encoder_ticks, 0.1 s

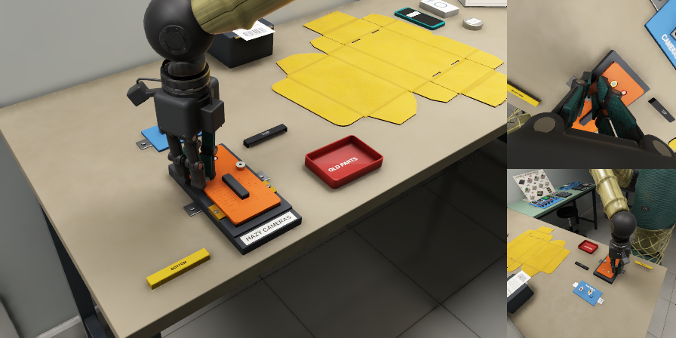R joints 126 3 48 88 -47 -60 27, 753 124 50, 1 -2 -100, 53 -85 2, 14. Torso joints 470. Base. Camera 205 328 536, 67 -37 -64, -48 -88 1
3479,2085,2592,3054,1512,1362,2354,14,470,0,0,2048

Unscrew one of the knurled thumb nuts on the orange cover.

3445,2112,2646,3060,1454,1332,2098,8,470,0,0,2048
